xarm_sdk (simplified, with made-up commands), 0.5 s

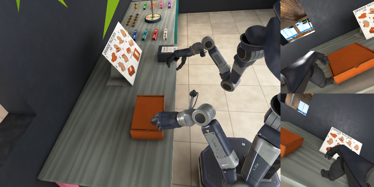R 455 -309 133, 44 18 -88, 90 -5 44, 41, tips 15 19 124, 23 75 125, 6 76 126, -10 40 66, -22 39 59. L 501 122 141, 23 -29 -93, -97 -1 -24, 47, tips 15 -16 124, 24 -78 126, 6 -78 125, -10 -40 66, -21 -39 59. Base. Camera 453 648 874, 17 -69 -70, -98 -12 -12
right.set_servo_cartesian([454.8, -309.2, 132.6, 153.3, -10.7, 92.2])
right.set_gripper_position(365)
right.move_thumb(15.0, 19.2, 124.4)
right.move_index(23.5, 74.8, 125.4)
right.move_middle(6.3, 76.0, 125.5)
right.move_ring(-10.2, 40.5, 65.5)
right.move_little(-21.7, 39.5, 59.0)
left.set_servo_cartesian([501.5, 122.4, 141.0, -165.6, -16.4, -93.4])
left.set_gripper_position(417)
left.move_thumb(14.8, -16.2, 124.4)
left.move_index(23.9, -78.2, 125.5)
left.move_middle(6.1, -78.5, 125.2)
left.move_ring(-9.6, -40.2, 65.8)
left.move_little(-21.3, -39.0, 59.4)
base.move(0.0, 0.0, 0.0)

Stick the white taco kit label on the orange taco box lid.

right.set_servo_cartesian([422.6, -442.0, 139.6, 139.8, -5.6, 90.3])
right.set_gripper_position(296)
right.move_thumb(15.4, 24.2, 123.7)
right.move_index(23.5, 71.7, 125.2)
right.move_middle(6.3, 70.6, 124.9)
right.move_ring(-10.5, 40.7, 65.3)
right.move_little(-21.4, 39.5, 59.2)
left.set_servo_cartesian([489.6, 173.4, 164.3, -164.6, -16.1, -93.7])
left.set_gripper_position(391)
left.move_thumb(14.8, -17.2, 124.4)
left.move_index(23.5, -75.7, 125.5)
left.move_middle(6.1, -76.0, 125.1)
left.move_ring(-9.7, -40.5, 65.2)
left.move_little(-20.9, -39.0, 58.7)
base.move(0.0, 0.1, 0.0)
